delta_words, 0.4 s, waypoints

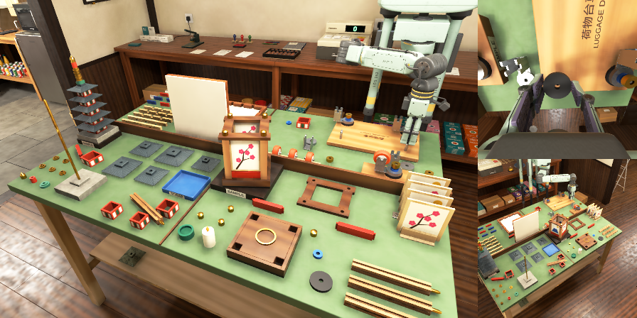R 573 559 927, 1 100 0, 49 0 87, 49. Base. Camera 642, -3 56 83, 100 5 0

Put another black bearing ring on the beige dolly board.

R down 18 close 6 B500500500
